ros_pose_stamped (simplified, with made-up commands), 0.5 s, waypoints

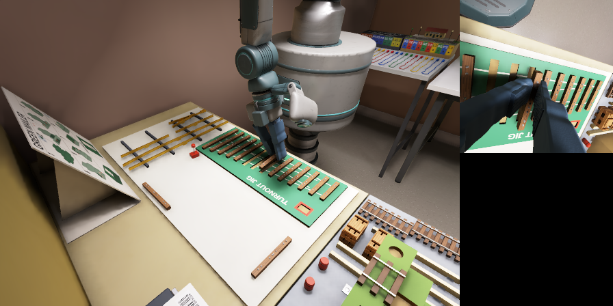R 344 203 720, -10 34 -93, -13 93 35, 8. Base. Camera 744 575 1126, -43 -67 -60, -83 56 -2
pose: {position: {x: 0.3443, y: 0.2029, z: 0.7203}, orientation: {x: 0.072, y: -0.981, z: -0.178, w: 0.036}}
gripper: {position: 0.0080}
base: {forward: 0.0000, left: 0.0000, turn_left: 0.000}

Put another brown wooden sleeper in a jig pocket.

pose: {position: {x: 0.3443, y: 0.2029, z: 0.7083}, orientation: {x: 0.073, y: -0.981, z: -0.177, w: 0.039}}
gripper: {position: 0.0059}
base: {forward: 0.0002, left: -0.0001, turn_left: 0.000}
